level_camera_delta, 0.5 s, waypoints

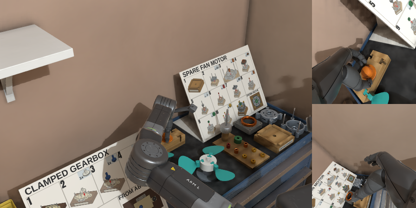R 601 510 973, -62 43 66, 73 1 68, 96, tips 15 -12 123, 21 106 124, 4 106 125, -13 107 122, -28 104 102. L 12 821 1086, 0 100 0, 10 0 -100, 47, tips 15 -16 124, 23 -79 125, 6 -78 125, -10 -40 66, -21 -39 59. Base. Camera 886, -2 53 85, 100 3 0

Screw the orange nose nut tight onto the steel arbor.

R500500500 L500500500500500500490t500495500i500506500m500506500r500500500l500500500 B500500500
